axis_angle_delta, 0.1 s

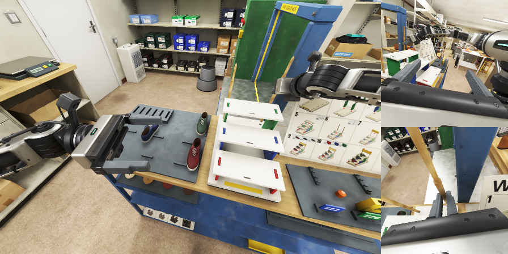R 609 -338 1073, 82 -6 -57, -9 -100 -2, 10. L 305 83 1127, -2 -100 3, -100 2 0, 110. Base. Camera 122 0 1340, 72 0 -69, 1 -100 0

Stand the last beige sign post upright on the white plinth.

right position: 0.0 0.1 -1.1; rotation: -0.72 0.32 0.62 1.1; gripper: 0.0
left position: 0.0 0.0 0.0
base: 0.0 0.0 0.0
